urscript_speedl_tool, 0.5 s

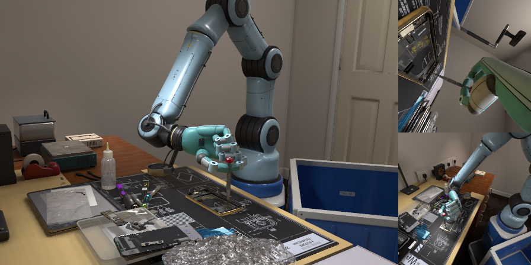R 77 254 806, 32 17 -93, 95 -5 31, 0, tips 21 45 127, 22 66 130, 8 53 75, -12 51 66, -26 49 60. Camera 361, 0 21 98, 100 -2 0

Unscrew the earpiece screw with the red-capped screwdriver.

speedl(in_tool([-0.035, 0.021, 0.107, 0.00, 0.00, 0.00]), a=5)
rq_move(255)
set_thumb([0.000, 0.000, 0.000])
set_index([0.000, 0.000, 0.000])
set_middle([0.000, 0.000, 0.000])
set_ring([0.000, 0.000, 0.000])
set_little([0.000, 0.000, 0.000])
